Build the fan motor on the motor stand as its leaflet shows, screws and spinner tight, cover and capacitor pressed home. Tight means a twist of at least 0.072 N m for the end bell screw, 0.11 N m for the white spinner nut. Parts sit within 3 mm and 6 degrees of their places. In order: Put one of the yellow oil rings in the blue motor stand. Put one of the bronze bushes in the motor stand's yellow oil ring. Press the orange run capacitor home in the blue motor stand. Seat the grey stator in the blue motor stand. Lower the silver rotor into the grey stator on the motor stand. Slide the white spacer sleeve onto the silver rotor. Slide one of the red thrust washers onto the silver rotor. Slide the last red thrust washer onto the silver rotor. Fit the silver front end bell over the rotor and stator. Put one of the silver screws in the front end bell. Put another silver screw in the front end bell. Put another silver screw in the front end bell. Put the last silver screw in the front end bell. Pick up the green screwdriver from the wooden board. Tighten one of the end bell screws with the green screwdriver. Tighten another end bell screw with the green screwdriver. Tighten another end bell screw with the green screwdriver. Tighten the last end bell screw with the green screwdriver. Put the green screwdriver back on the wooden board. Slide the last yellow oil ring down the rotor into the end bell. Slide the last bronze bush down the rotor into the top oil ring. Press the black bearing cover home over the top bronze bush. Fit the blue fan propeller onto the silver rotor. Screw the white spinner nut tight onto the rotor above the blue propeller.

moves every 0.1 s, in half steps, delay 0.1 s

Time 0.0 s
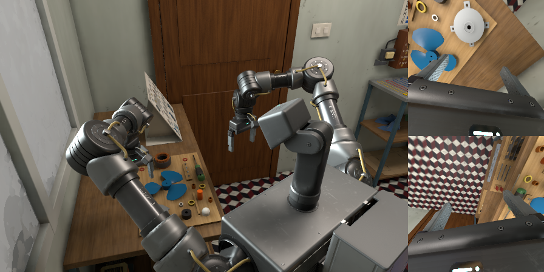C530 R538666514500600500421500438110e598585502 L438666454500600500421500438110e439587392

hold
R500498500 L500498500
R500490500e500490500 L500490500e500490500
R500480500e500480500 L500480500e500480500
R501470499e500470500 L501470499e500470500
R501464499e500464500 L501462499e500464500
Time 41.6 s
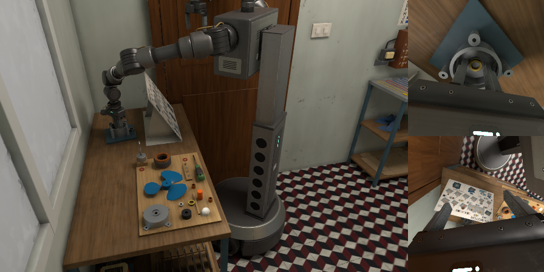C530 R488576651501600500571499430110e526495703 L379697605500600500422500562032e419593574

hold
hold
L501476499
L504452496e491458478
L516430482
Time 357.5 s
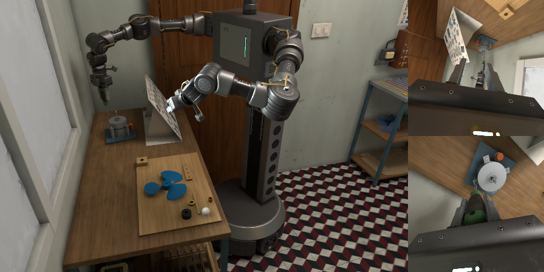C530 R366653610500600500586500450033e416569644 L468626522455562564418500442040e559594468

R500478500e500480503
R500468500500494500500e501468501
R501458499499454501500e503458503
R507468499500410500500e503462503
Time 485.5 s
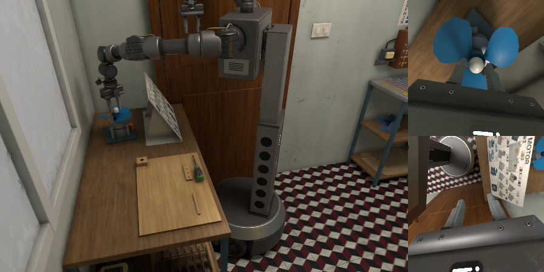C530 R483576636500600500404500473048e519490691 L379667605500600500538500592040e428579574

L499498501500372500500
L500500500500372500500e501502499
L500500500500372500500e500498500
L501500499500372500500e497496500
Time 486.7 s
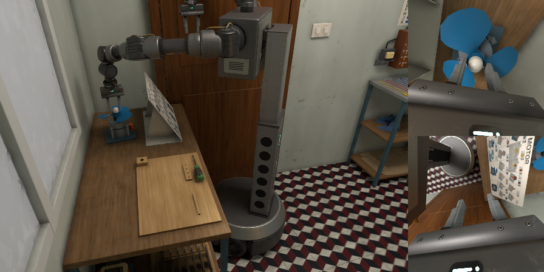C530 R483576636500600500404500473048e519490691 L379667605500600500418500443040e428579574

L500498500500372500500e499496501
L501500499500384500480e500494500
L503500500500426500500
hold
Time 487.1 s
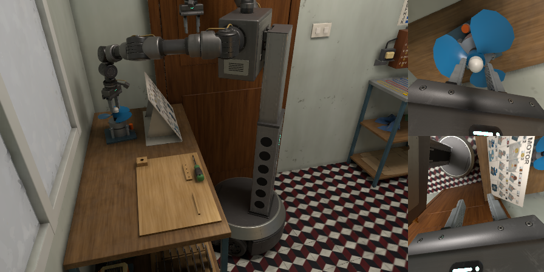C530 R483576636500600500404500473048e519490692 L379667605500600500480499402030e428579574

hold
L500502500501512499500
L500506500501554499500
L500508500500600500500
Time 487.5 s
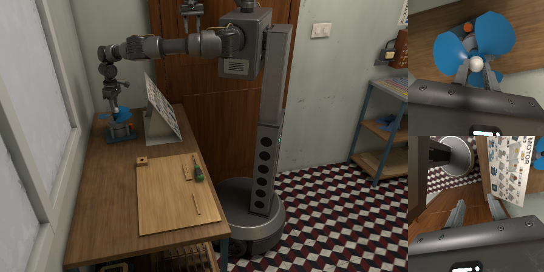C530 R483576636500600500404500473048e519490692 L379667605500600500468500405029e428578574

L501510501500624500500e497478503
L500510500500630500500
L501510499499630499500
L501510499499630499500e500494503
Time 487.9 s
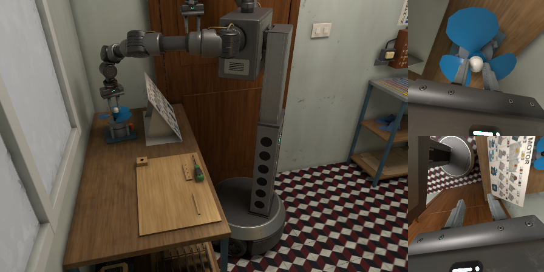C530 R484576636500600500404500473048e519490692 L379667605499600500407500462029e428573575

L501510499499632499500
L500510497500632500500e500506497
Re500498500 L500510497500630500500e499510499
L499510499499630499500e500508503
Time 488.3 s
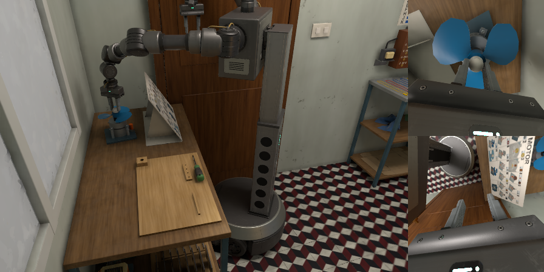C530 R484576636500600500404500473048e519489692 L379667605500600500413500549029e428573575

Re506506500 L499510499499632499500e500504503
L500510497500632500500e497504497
L500510497500630500500e499504496
L499510499500630500500e500508500
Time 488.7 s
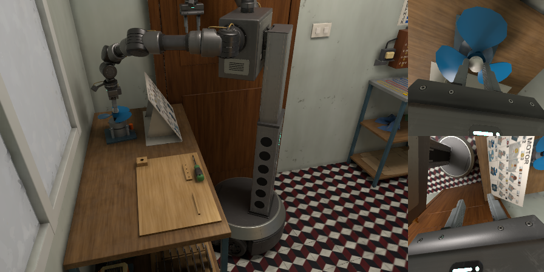C530 R484576636500600500404500473048e519490691 L379667605500600500495500600029e428573575

L499510499500630500500e503506500
L499510499500632500500e500508500
L500510497500632500500e500506497
L499510499500630500500e500508500
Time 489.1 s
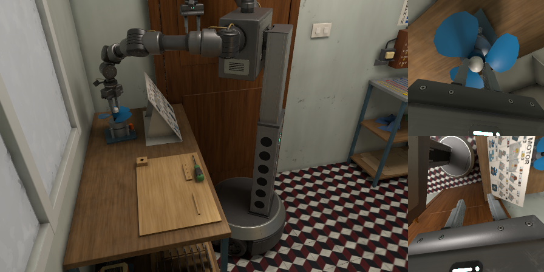C530 R484576636500600500404500473048e520490691 L379667605500600501567500574029e428573575

L499510499499630501500e500504500
L499510499499632501500e501504501
L499510499499632501500e499504501
L499510499500618500500e501502501
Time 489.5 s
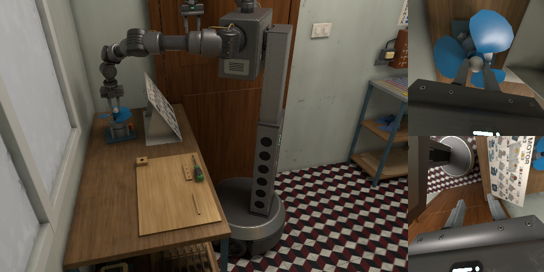C530 R484576636500600500404500473048e520490691 L379667605500600500600500494029e428573575

L499510499499576501500e500500500
L499510499499532501500e500502500
hold
hold
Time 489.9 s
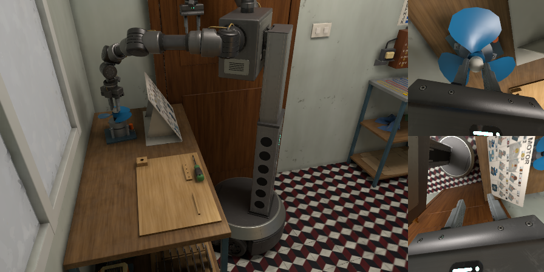C530 R484576636500600500404500473048e519490691 L379667605500600500592500462029e428572575

L497502500500500500500
hold
hold
hold
L500502500
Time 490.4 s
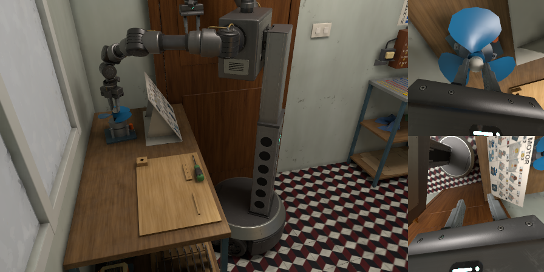C530 R483576636500600500404500473048e520490691 L379667605501600500593499462029e428572575

L500500500500500500500
hold
hold
hold
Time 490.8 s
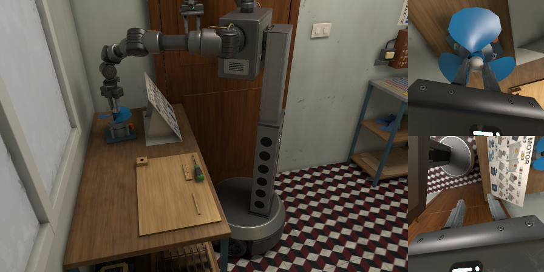C530 R483576636500600500404500473048e520490691 L379667605501600500593499462029e428572575

L500500500500500500512
hold
hold
hold
hold
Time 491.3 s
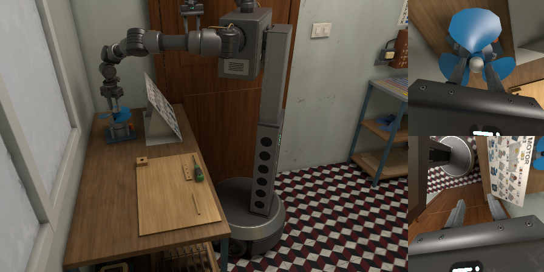C530 R483576636500600500404500473048e520490691 L379667605501600500593499462041e428572576

L500500500500470503500
L500500500500422503500
L501500499500386500500
L501500499500374500500
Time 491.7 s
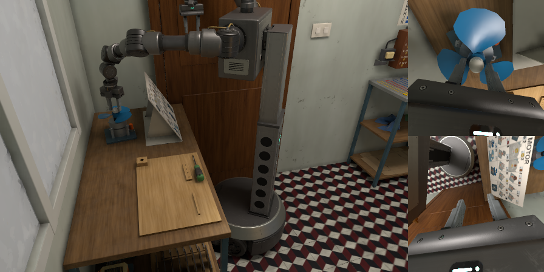C530 R483576636500600500404500473048e520490691 L379667605500600500600500495041e428575574

L500500500500372500500
L500502500500372500500
L500500500500374500500e501514501
L501500499500374500500e500506500
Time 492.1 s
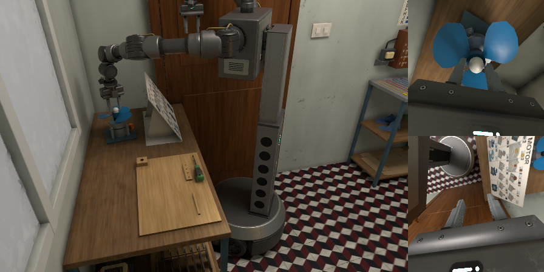C530 R483576636500600500404500473048e520490691 L379667605500600500566500575041e428579574

L500498500500372500500e500496500
L501500501500372500500
L501500501500374500500e499502501
L500500500500372500500e500498500
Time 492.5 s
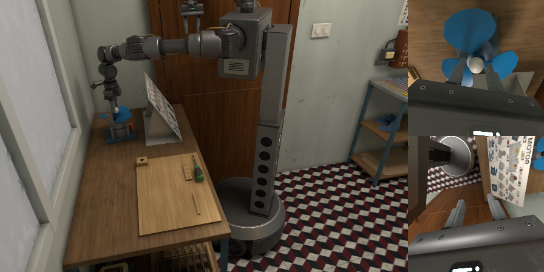C530 R483576636500600500404500473048e520490691 L379667605500600500484500599041e428580574

L500500500500370500500e499498501
L501500501500372500500e499500501
L500498500500372500500e500498500
L500500500500372500500e499496501
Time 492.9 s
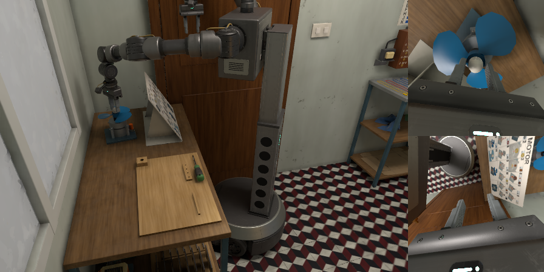C530 R483576636500600500404500473048e519490691 L379667605500600500413500549041e428579574

L500500500500372500500
L500500500500372500500e500502500
L501500499500372500500e497498500
L501498499500372500500e497496500
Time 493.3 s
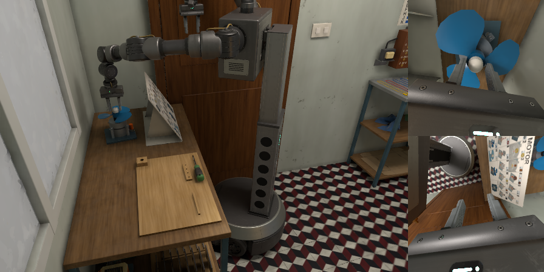C530 R483576636500600500404500473048e520490691 L379668605500600500407500463041e428579574

L501498501500370500500e501500501
L500500500500372500479e500500503
L500500500500402500500
L500500500500452500500
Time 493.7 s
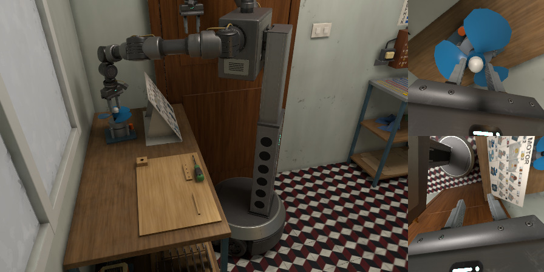C530 R483576636500600500404500473048e520490691 L379667605500600500470500405041e428579574

hold
hold
L500504500500532500500
L500508500500580500500e499484501
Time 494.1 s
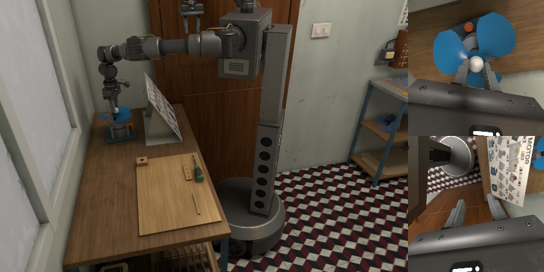C530 R483576636500600500404500473048e520490691 L379667605500600500480500402029e428579574

L500508500500614500500
L500510500500628500500
L500510500499630499500
L501510499499630499500
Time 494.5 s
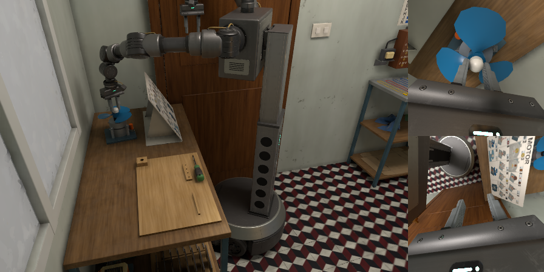C530 R484576636500600500404500473048e519490691 L379667605500600500412500453029e428575575

L501510499500630500500e500494497
L500510497500628500500e499504496
L500510497499630499500e501506504
L499510499499630499500e500506506
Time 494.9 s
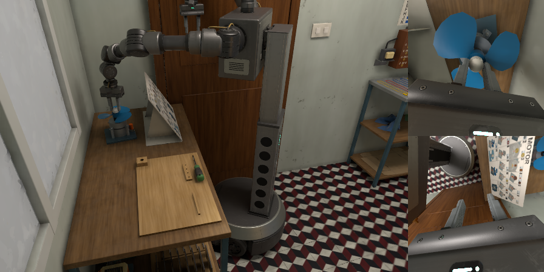C530 R484576636500600500404500473048e519490691 L379667605500600500404500528029e428573575

Re500500500 L499510499500630500500e500506500
L500510497500630500500e499506499
L499510499500630500500e501502501
L499510499500632500500e501504501
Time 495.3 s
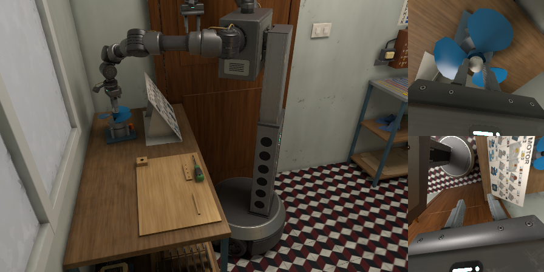C530 R484576636500600500404500473048e519490692 L379667605500600500462500593029e428573575

L499510499500630500500e500506500
L499510499500630500500e500504500
L499510499500630500500e500506500
L499510499500630500500e500506500
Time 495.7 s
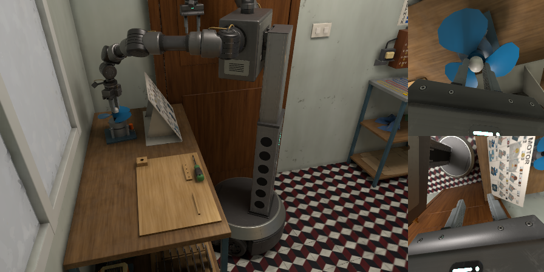C530 R484576636500600500404500473048e520490691 L379667605500600500558500581029e428573575

L499510499500630500500e500504500
L499510499500630500500e500504500
Re499496499 L499510499500630500500e500504497
L499510499500630500500e500496503
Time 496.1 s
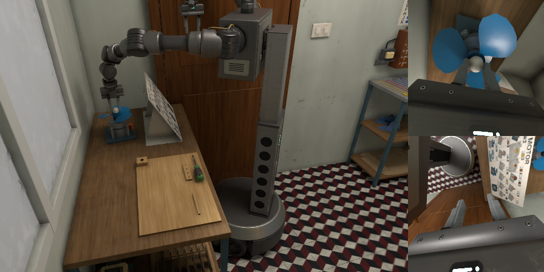C530 R484576636500600500404500473048e520490691 L379667605500600500599500517029e428573575

L499510499500600500500e500492503
L500508500500552500500e500500500
Le499504499
hold
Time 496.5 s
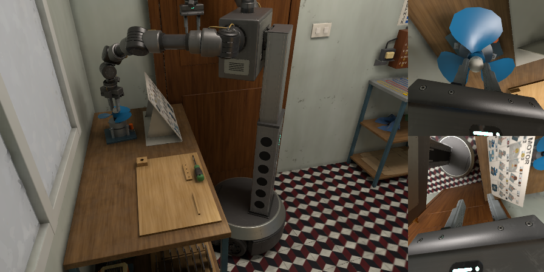C530 R484576636500600500404500473048e520490691 L379667605500600500593500462029e428572575

hold
L500500500500500500500
hold
hold
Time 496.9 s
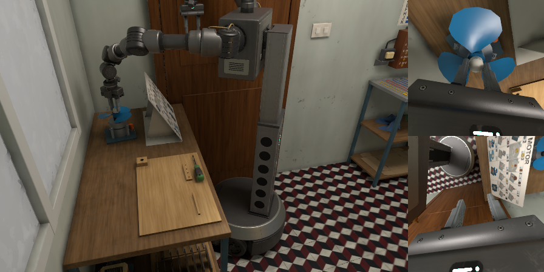C530 R483576636500600500404500473048e520490691 L379667605500600500593500462029e428571575

hold
hold
L500500500500500500512
hold
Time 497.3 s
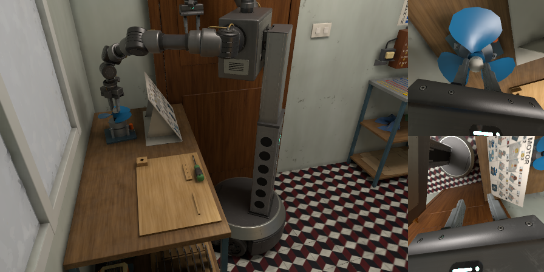C530 R483576636500600500404500473048e520490691 L379667605500600500593500462036e428571575

hold
hold
L500500500500482500500
L500500500499438501500
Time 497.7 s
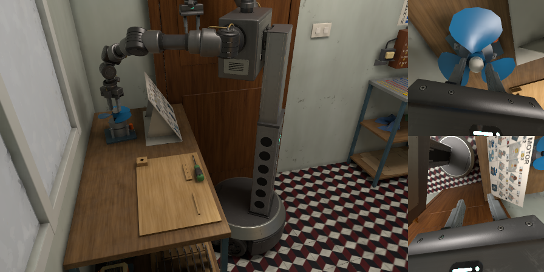C530 R483576636500600500404500473048e520490691 L379668605500600500596500470041e428572575

L500500500499396501500
L500500500500374500500
L500500500500372500500
L500500500500374500500
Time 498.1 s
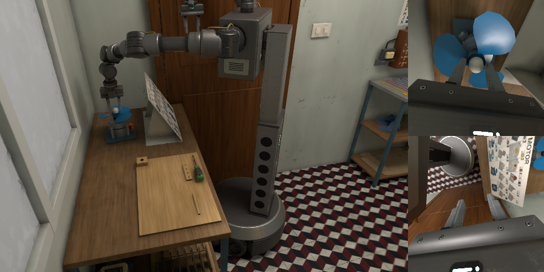C530 R483576636500600500404500473048e520490691 L379667605500600500590500543041e428576575

L501500499500374500500
L501500499499372501500e500512497
L501500501499372501500e500504500
L500500503500372500500e500498503
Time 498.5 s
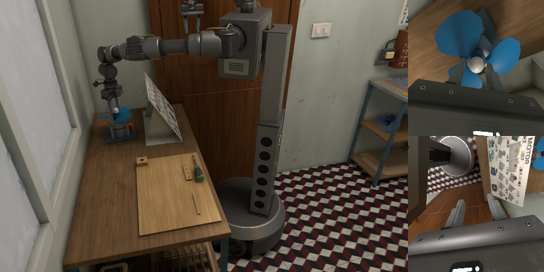C530 R483576636500600500404500473048e520490691 L379668605500600500523500597041e428579574

L500498500500372500500
L500500500500372500500e500502500
L500500500500372500500e501502499
L500500500500372500500e500496500
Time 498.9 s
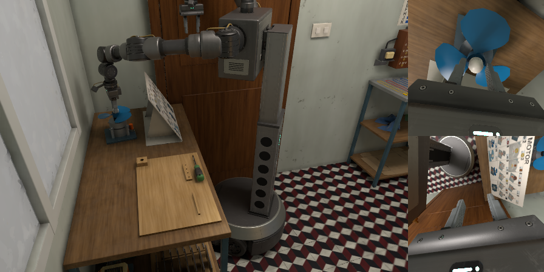C530 R483576636500600500404500473048e520490691 L379668605500600500439500579041e428579574

L500500500500372500500e500498500
L501500501500372500500e500502500
L501500501500372500500e500504500
L501500499500372500500e499502499
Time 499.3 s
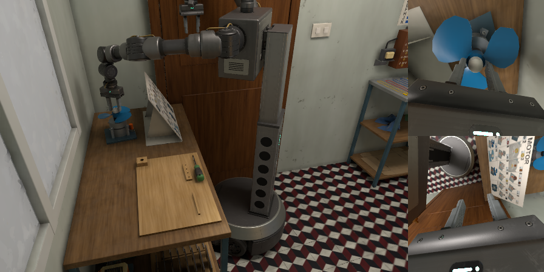C530 R483576636500600500404500473048e519490691 L379668605500600500400500501041e428580574

L501500499500372500500e499500499
L500500500500372500500e500498500
L500500500500372500500e499500501
L500498500500372500500e497496500
